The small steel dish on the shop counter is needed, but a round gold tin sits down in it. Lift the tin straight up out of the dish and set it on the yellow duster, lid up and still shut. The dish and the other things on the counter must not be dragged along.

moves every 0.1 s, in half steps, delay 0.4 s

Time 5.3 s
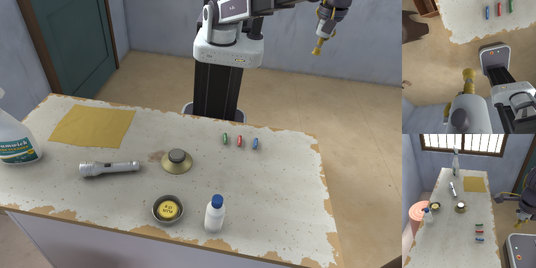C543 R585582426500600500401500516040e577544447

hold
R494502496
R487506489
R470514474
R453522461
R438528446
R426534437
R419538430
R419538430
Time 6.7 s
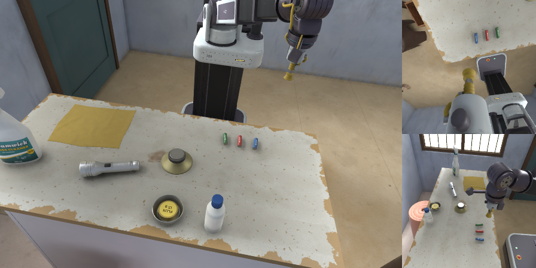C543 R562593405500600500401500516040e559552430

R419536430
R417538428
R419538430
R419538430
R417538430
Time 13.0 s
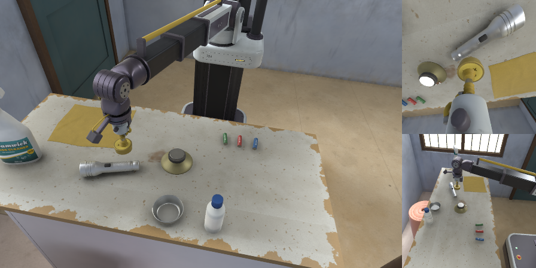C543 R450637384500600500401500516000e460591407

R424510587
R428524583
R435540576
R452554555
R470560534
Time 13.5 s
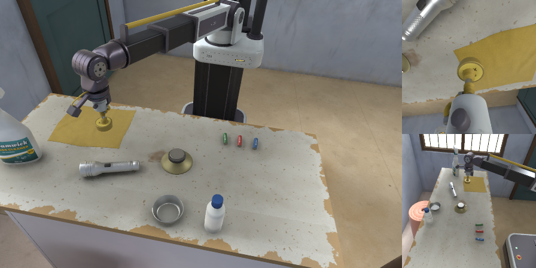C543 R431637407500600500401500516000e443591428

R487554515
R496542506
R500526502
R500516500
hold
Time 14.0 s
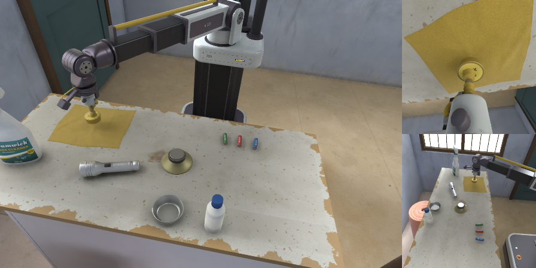C543 R416648423500600500401500516000e431601443

hold
R500506500500500500530
hold
hold
hold
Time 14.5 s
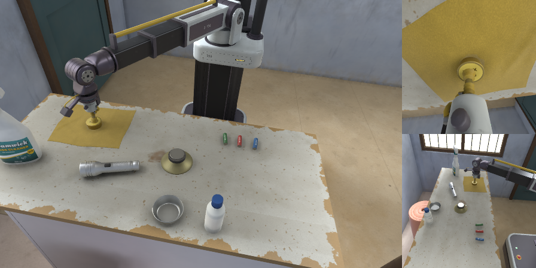C543 R416654424500600500401500516000e431606444

hold
hold
hold
hold
R500498500
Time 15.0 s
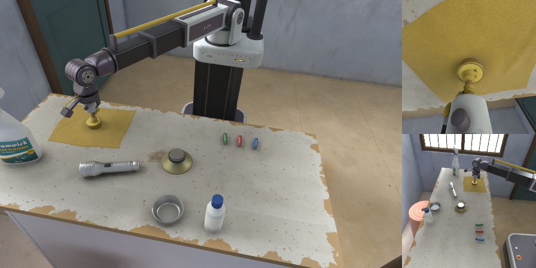C543 R416655424500600500401500516040e431607444

R500492500
R500482500
R500468498
R500454500
R500442500
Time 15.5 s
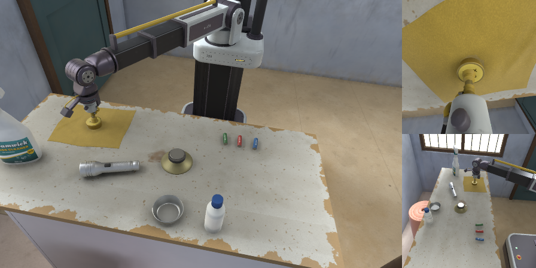C543 R416655424500600500401500516040e431607444

R500440500
R500442500
R500454500
R500468500
R500484500
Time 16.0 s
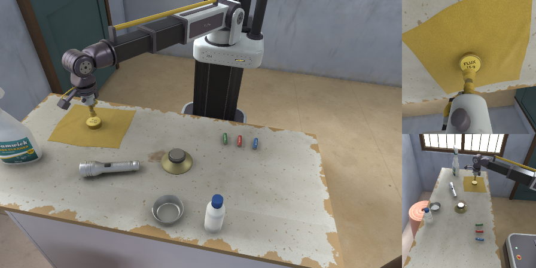C543 R416646424500600500401500516040e431599444

hold
R500498500
hold
hold
hold
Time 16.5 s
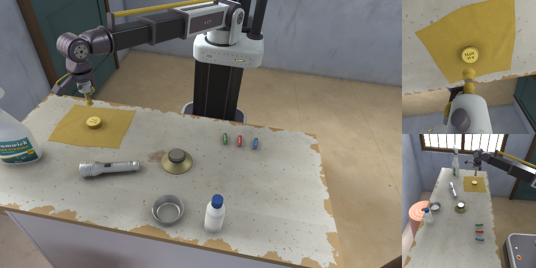C543 R416635424500600500401500516040e431590444

hold
hold
hold
hold
hold
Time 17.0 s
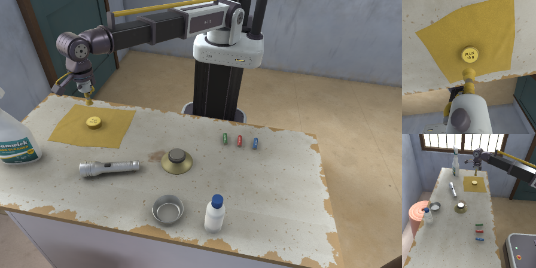C543 R416635424500600500401500516040e431589444

hold
hold
hold
hold
hold
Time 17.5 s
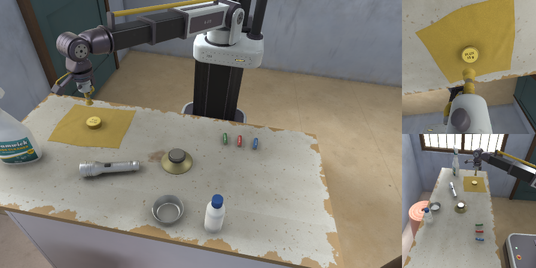C543 R416635424500600500401500516040e431589444

done
